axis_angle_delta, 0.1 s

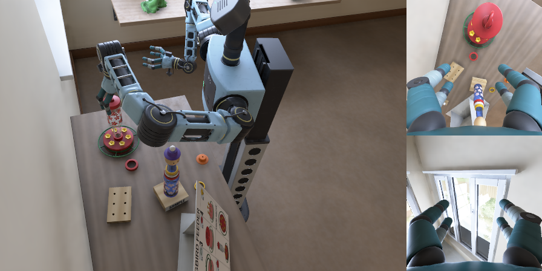R 331 -474 186, 92 -40 0, 40 92 0, 85, tips 18 -51 131, 19 51 131, -19 50 131, -19 -50 131. L 457 25 349, 1 0 -100, -81 -59 -1, 80, tips 19 48 131, 19 -48 131, -19 -48 131, -19 48 131. Base. Camera 343 846 1162, -17 -61 -77, -98 15 10

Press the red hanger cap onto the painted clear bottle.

right position: 0.0 -0.1 -0.1; rotation: 0.65 0.40 -0.64 0.1; gripper: 8.5; thumb: 0.0 0.0 0.0; index: 0.0 0.0 0.0; middle: 0.0 0.0 0.0; ring: 0.0 -0.1 0.0
left position: -2.0 5.2 -0.3; rotation: 0.53 0.84 0.08 0.9; gripper: 8.0; thumb: 0.0 0.0 0.0; index: 0.0 0.0 0.0; middle: 0.0 0.0 0.0; ring: 0.0 0.0 -0.1
base: 0.0 0.0 0.0
